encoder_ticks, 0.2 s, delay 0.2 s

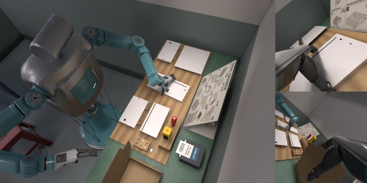R joints 63 108 -56 122 141 -33 -49, 416 -357 308, 32 28 -91, 68 59 42, 96, tips 15 -12 123, 21 106 124, 4 106 125. L joints 66 35 -77 80 32 -97 128, 560 319 18, 11 -1 -99, -17 -99 -1, 96, tips 15 33 109, 22 -125 111, 4 -125 112. Torso joints 305. Base. Camera 800 -371 1172, -32 42 -85, 89 45 -11
2770,3274,1408,3431,3648,1670,1494,96,15,-12,123,21,106,124,4,106,125,2795,2448,1166,2959,2412,945,3504,96,15,33,109,22,-125,111,4,-125,112,305,0,0,2048

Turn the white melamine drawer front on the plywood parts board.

2770,3274,1411,3432,3646,1670,1497,96,15,-12,123,21,106,124,4,106,125,2800,2524,1119,3059,2398,1038,3399,96,12,30,111,23,-122,113,4,-125,112,305,0,0,2048
